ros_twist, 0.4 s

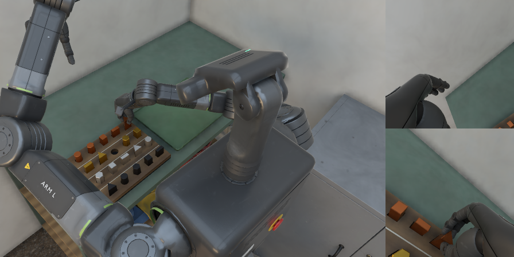R 561 -119 68, 0 0 -100, 100 9 0, 11, tips 15 33 124, 25 59 126, 7 59 125, -10 43 56, -22 42 51. L 566 50 454, 0 0 -100, -100 0 0, 96, tips 15 12 123, 21 -106 124, 4 -106 125, -13 -107 122, -28 -104 102. Base. Camera -172 323 992, 44 -49 -75, -69 -72 7

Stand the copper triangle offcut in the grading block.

right_twist: {linear: {x: 0.000, y: 0.001, z: -0.026}, angular: {x: 0.00, y: 0.00, z: 0.00}}
right_gripper: {position: 0.000}
right_thumb: {thumb_x: 0.000, thumb_y: -0.006, thumb_z: 0.002}
right_index: {index_x: 0.000, index_y: 0.000, index_z: 0.000}
right_middle: {middle_x: 0.000, middle_y: 0.001, middle_z: 0.002}
right_ring: {ring_x: 0.000, ring_y: 0.000, ring_z: 0.000}
right_little: {little_x: 0.000, little_y: 0.000, little_z: 0.000}
left_twist: {linear: {x: 0.000, y: 0.000, z: 0.000}, angular: {x: 0.00, y: 0.00, z: 0.00}}
left_gripper: {position: 0.096}
left_thumb: {thumb_x: 0.000, thumb_y: 0.000, thumb_z: 0.000}
left_index: {index_x: 0.000, index_y: 0.000, index_z: 0.000}
left_middle: {middle_x: 0.000, middle_y: 0.000, middle_z: 0.000}
left_ring: {ring_x: 0.000, ring_y: 0.000, ring_z: 0.000}
left_little: {little_x: 0.000, little_y: 0.000, little_z: 0.000}
cmd_vel: {linear: {x: 0.000, y: 0.000}, angular: {z: 0.000}}
